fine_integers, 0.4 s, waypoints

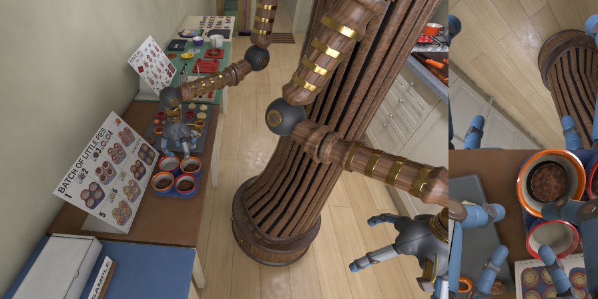R 529 -132 91, 0 0 -100, 98 18 0, 73, tips 0 -46 179, 46 0 179, 0 46 179, -46 0 178. L 110 590 223, 0 0 -100, 97 -25 0, 195, tips 0 110 179, 110 0 179, 0 -110 179, -110 0 179. Base. Camera 580 623 841, -23 -66 -72, -94 34 -1
52861,-13154,9108,-20132,-24103,-66,7278,0,-4622,17860,4623,-28,17900,21,4616,17854,-4612,-37,17837,10960,58964,22277,24824,19214,25,19540,0,10970,17886,10981,0,17879,-1,-10982,17880,-10983,0,17879,0,0,0

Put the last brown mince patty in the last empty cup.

58050,-28527,8979,-19606,-24498,-55,7337,0,-4620,17858,4641,-28,17894,21,4637,17849,-4587,-37,17834,10984,58938,22292,24841,19225,35,19540,0,10970,17885,10981,0,17879,-1,-10982,17880,-10983,0,17879,1,-3,-1
